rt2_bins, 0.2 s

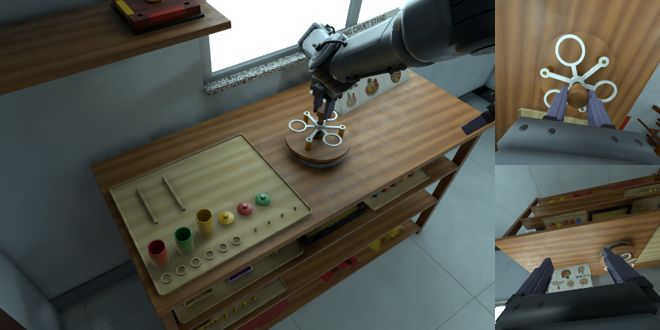R 287 -158 272, 40 14 -91, -34 94 0, 94. L 552 178 159, 0 0 -100, -92 -39 0, 37. Base. Camera -324 625 923, 67 -15 -73, -22 -98 0

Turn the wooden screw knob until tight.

0 128 128 128 128 128 128 0 128 128 128 128 128 128 115 128 128 128
